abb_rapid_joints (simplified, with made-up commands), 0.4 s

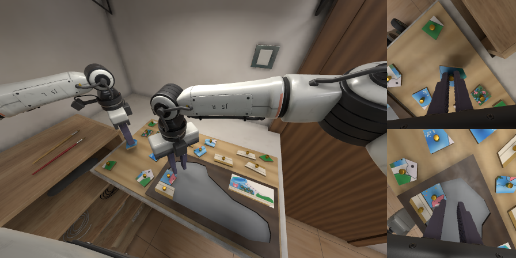R joints 103 -11 -102 80 -75 79 -135, 377 129 68, 1 0 -100, 69 -73 1, 24. L joints 94 68 -92 103 -88 91 -6, 444 365 75, 1 0 -100, 66 75 0, 10. Torso joints 351. Base. Camera 151 21 467, 72 18 -67, 24 -97 0
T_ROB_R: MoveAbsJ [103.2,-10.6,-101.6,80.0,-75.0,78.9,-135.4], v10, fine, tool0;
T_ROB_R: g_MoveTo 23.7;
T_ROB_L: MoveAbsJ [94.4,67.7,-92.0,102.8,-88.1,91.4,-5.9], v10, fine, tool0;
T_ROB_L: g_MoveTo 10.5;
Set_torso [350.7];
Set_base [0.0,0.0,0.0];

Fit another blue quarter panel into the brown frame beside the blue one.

T_ROB_R: MoveAbsJ [104.3,3.1,-105.1,85.0,-74.1,77.5,-130.1], v300, fine, tool0;
T_ROB_L: MoveAbsJ [95.7,60.4,-93.1,110.3,-86.7,90.7,-12.8], v300, fine, tool0;
T_ROB_L: g_MoveTo 0.0;
